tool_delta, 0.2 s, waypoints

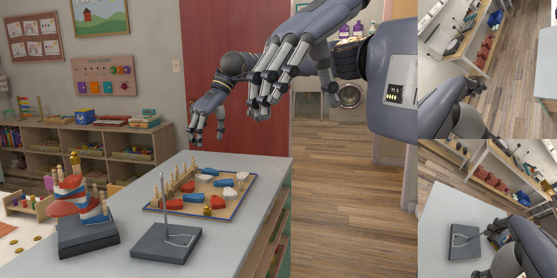R -13 241 885, -6 100 7, -74 0 -67, 66, tips 15 6 124, 24 87 126, 6 87 125, -9 40 66, -21 39 59. L 109 75 426, 0 100 0, 95 0 32, 96, tips 15 12 123, 21 -106 124, 4 -106 125, -13 -107 122, -28 -104 102. Base. Camera 541, -1 26 96, 100 5 0

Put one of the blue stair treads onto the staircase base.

R467478538498497486492t500504500i500499500m500499500l500500500 L499501499500500500500 B500500500
